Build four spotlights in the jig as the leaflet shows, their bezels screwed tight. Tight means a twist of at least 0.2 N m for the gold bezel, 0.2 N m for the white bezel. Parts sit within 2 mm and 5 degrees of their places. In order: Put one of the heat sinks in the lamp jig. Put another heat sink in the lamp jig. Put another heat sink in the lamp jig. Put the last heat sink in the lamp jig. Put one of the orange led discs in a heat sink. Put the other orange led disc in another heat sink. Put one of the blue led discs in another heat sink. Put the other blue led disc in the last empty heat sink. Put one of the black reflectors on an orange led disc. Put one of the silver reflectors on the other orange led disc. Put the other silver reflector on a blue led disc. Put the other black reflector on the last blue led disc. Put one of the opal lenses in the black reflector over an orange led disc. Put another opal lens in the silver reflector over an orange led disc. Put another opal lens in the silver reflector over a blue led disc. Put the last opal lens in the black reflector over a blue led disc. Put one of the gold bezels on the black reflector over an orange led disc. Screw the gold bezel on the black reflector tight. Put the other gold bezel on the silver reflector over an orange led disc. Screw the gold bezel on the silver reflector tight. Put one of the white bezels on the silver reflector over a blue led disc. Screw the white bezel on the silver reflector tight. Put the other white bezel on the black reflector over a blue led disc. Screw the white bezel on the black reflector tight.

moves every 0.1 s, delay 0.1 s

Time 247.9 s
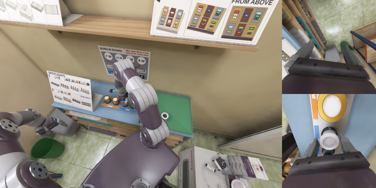C553 R463692370500600500477500597069e482576337 L358677300500600500426500433094e396574264 E458553

R500499499500441500500
R501499499500441500500
R501499499500441500500
R501500499500441500500
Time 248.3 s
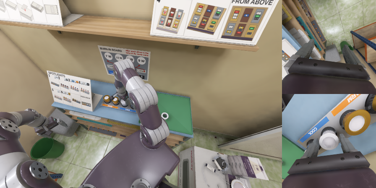C553 R463692370500600500417500555069e481576337 L358677300500600500426500433094e396574264 E458553

R500500499500441500500
R500499499500441500500
R501499499500441500500
R501499499500441500500
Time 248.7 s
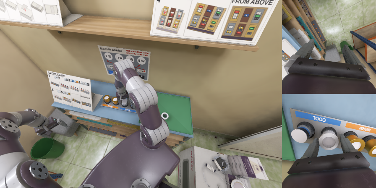C553 R462692370500600501407500463069e481576337 L358677300500600500426500433094e396574264 E458553

R501499499500441500500e498499504 Le499502501
R500499500500441500500
R500499500500441500500
R501499499500441500500
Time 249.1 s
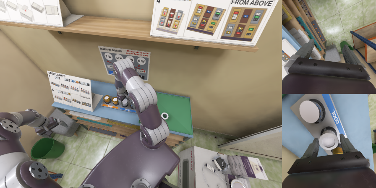C553 R462693370500600501468500405069e481577338 L358678300500600500426500433094e396575264 E458553

R501499499500443500500
R501499499500452500500
R500499499500464500482
R500499500500480500500
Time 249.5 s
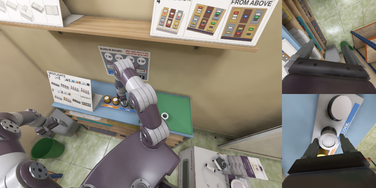C553 R463693370500600500541500409069e481577338 L358678300500600500426500433094e396575264 E458553

R500499499500493500500
R501499499
hold
hold
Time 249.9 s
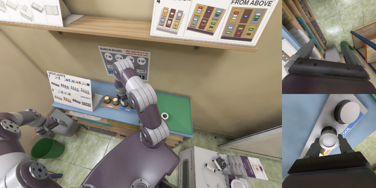C553 R463693370500600500551500414059e481577338 L358678300500600500426500433094e396575264 E458553

hold
R500500499500512500500
R500500499500526500500
R500501499500540500500
R500501499500550500500
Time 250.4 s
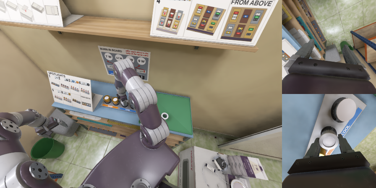C553 R462693370500600500529500404059e481577338 L358678300500600500426500433094e396575264 E458553

R501501499500554500500
R501501499500555500500
R501501499500556500500
R501501499500556500500
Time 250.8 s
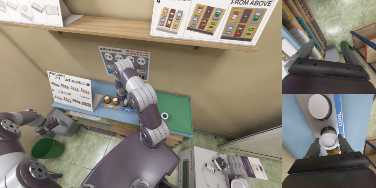C553 R463693370500600500453500411059e481577338 L358678300500600500426500433094e396575264 E458553

R501501499500555499500
R500501499500555499500
R500501499500556500500
R501501499500556500500
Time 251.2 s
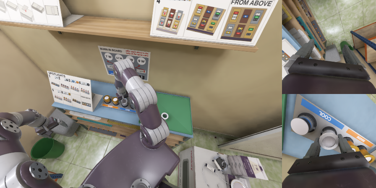C553 R463693370500600500407500462059e481577338 L358678300500600500426500433094e396575264 E458553

R501501498500556500500
R500501498500555500500
R500501498500555500500
R500501498500556500500
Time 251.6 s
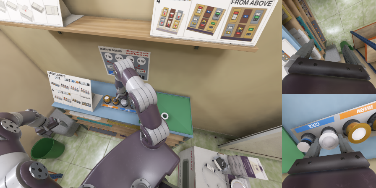C553 R462693370500600501413500550059e481577338 L358678300500600500426500433094e396575264 E458553

R501501498500556500500
R500501498500554500500
R500501498499549500500
R500501498499542500500
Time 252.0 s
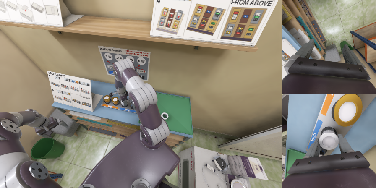C553 R462693370500600501474499597059e481577338 L358678300500600500426500433094e396575264 E458553

R501501498499533500500
R501501498500526500500
R500501498500521500500
R500501498499517500500
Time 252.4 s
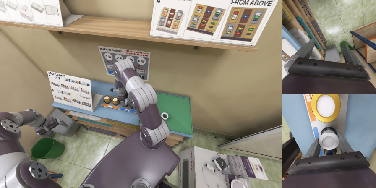C553 R463693370500600501514499599059e481577338 L358678300500600500426500433094e396575264 E458553

R500501498499510500500
hold
hold
R500499499500500500500
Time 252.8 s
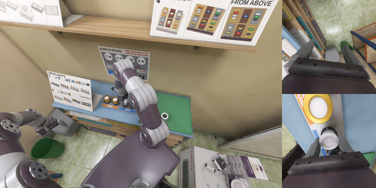C553 R462693370500600501529499596059e481577338 L358678300500600500426500433094e396575264 E458553

hold
hold
hold
R500499499500500500514
hold
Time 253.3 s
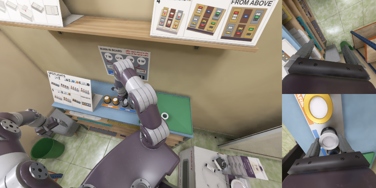C553 R463693370500600501528499596059e481577338 L358678300500600500426500433094e396575264 E458553

hold
hold
hold
R501496499
R501493499499501501500
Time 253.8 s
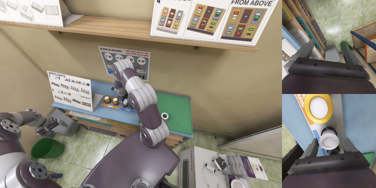C553 R462693370501600501528499596073e481577338 L358678300500600500426500433094e396575264 E458553

R501488499
R501484499
R505484497500495500500
R511488495500488500500
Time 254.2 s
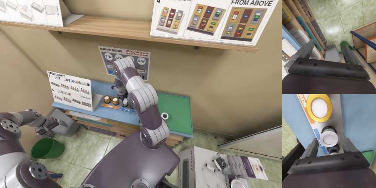C553 R463688370500600500529500596073e483572336 L358678300500600500426500433094e396575264 E458553

R522491491500478500500
R533493488500469500500
R544496483500464500500
R553497480500463500500
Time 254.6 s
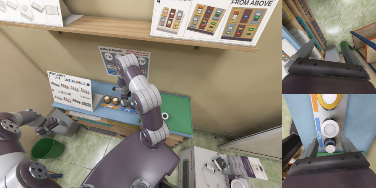C553 R471685367499600501500499600073e488568334 L358678300500600500426500433094e396575264 E458553

R560499477499464500500
R565500475499464500500
R567501475500463500500
R567501474500463499500
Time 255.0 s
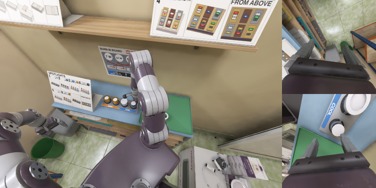C553 R495685358498600500449499586073e502563333 L358678300500600500426500433094e396575264 E458553

R566501474500464499500
R566501474500464499500
R564501476500464499500
R560501476499463499500
